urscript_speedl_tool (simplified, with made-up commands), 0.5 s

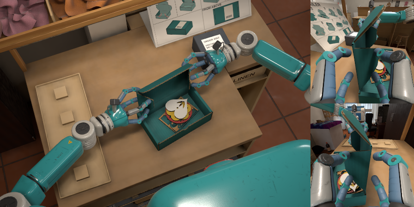R 90 1024 622, -88 18 -44, -20 70 68, 63, tips 0 -40 123, 36 0 123, 0 36 123, -37 0 123. L -70 1025 525, 77 18 61, 54 -70 -47, 61, tips 0 38 123, 37 0 123, 0 -36 123, -36 0 123. Base. Camera 1168, -2 89 45, 100 2 0

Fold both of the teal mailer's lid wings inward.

right: speedl(in_tool([0.003, 0.001, 0.005, -0.01, 0.01, 0.00]), a=5)
right: rq_move(143)
right: set_thumb([0.000, -0.001, 0.000])
right: set_index([-0.010, 0.000, 0.000])
right: set_middle([0.000, -0.012, 0.000])
right: set_ring([0.010, 0.000, 0.000])
left: speedl(in_tool([0.003, -0.001, 0.001, -0.01, -0.01, 0.00]), a=5)
left: rq_move(155)
left: set_thumb([0.000, -0.011, 0.000])
left: set_index([-0.010, 0.000, 0.000])
left: set_middle([0.000, 0.010, 0.000])
left: set_ring([0.010, 0.000, 0.000])
set_base([0.000, 0.000, 0.000])
